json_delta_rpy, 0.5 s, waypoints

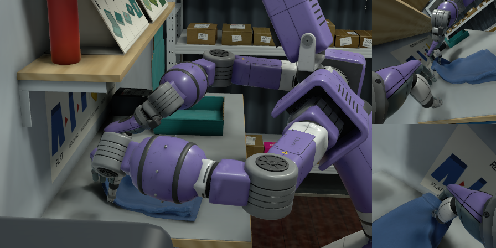R 595 166 76, 18 2 -98, 98 11 18, 0, tips 12 49 120, 22 59 125, 3 61 125, -13 55 122. L 512 368 108, 24 -28 -93, -47 80 -36, 45, tips 15 -17 125, 21 -77 126, 4 -77 126, -13 -77 122. Base. Camera 10 1414 655, 28 -90 -33, -95 -30 1

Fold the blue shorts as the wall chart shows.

{"right": {"position": {"x": -9.9, "y": -1.2, "z": 7.1}, "rotation": {"roll": 0.4, "pitch": -1.1, "yaw": 0.0}, "thumb": {"thumb_x": 8.7, "thumb_y": 30.4, "thumb_z": -19.9}, "index": {"index_x": -1.7, "index_y": -25.4, "index_z": -12.1}, "middle": {"middle_x": 1.6, "middle_y": -14.2, "middle_z": -6.4}, "ring": {"ring_x": 0.1, "ring_y": 0.2, "ring_z": 0.2}}, "left": {"position": {"x": -0.2, "y": -0.3, "z": 0.0}, "thumb": {"thumb_x": 0.1, "thumb_y": 0.2, "thumb_z": 0.0}, "index": {"index_x": -0.1, "index_y": 0.5, "index_z": 0.0}, "middle": {"middle_x": 0.1, "middle_y": 0.6, "middle_z": -0.1}, "ring": {"ring_x": 0.1, "ring_y": 0.4, "ring_z": 0.0}}, "base": {"forward": 0.1, "left": 0.0, "turn_left": 0.0}}
